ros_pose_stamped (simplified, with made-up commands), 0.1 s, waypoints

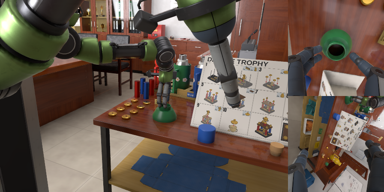R 459 -125 357, 25 76 -60, -28 65 70, 126, tips 0 -75 146, 12 74 147, -12 74 147. L 323 428 77, 0 0 -100, 13 99 0, 63, tips 0 40 146, 12 -39 147, -12 -40 147. Base. Camera 420 -489 405, -19 93 -32, 98 21 1
right_pose: {position: {x: 0.4587, y: -0.1246, z: 0.3569}, orientation: {x: -0.078, y: 0.891, z: 0.410, w: 0.179}}
right_gripper: {position: 0.1261}
right_thumb: {thumb_x: 0.0000, thumb_y: -0.0749, thumb_z: 0.1456}
right_index: {index_x: 0.0115, index_y: 0.0737, index_z: 0.1467}
right_middle: {middle_x: -0.0115, middle_y: 0.0737, middle_z: 0.1467}
left_pose: {position: {x: 0.3230, y: 0.4276, z: 0.0771}, orientation: {x: -0.066, y: -0.998, z: 0.000, w: 0.000}}
left_gripper: {position: 0.0626}
left_thumb: {thumb_x: 0.0000, thumb_y: 0.0403, thumb_z: 0.1456}
left_index: {index_x: 0.0115, index_y: -0.0389, index_z: 0.1466}
left_middle: {middle_x: -0.0115, middle_y: -0.0398, middle_z: 0.1469}
base: {forward: 0.0000, left: 0.0000, turn_left: 0.000}

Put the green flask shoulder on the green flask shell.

right_pose: {position: {x: 0.4587, y: -0.1244, z: 0.3570}, orientation: {x: -0.077, y: 0.891, z: 0.410, w: 0.178}}
left_pose: {position: {x: 0.3235, y: 0.4276, z: 0.0634}, orientation: {x: -0.062, y: -0.998, z: 0.001, w: 0.003}}
left_gripper: {position: 0.0557}
left_thumb: {thumb_x: 0.0000, thumb_y: 0.0365, thumb_z: 0.1455}
left_index: {index_x: 0.0115, index_y: -0.0349, index_z: 0.1466}
left_middle: {middle_x: -0.0115, middle_y: -0.0357, middle_z: 0.1469}
base: {forward: 0.0003, left: 0.0002, turn_left: 0.000}
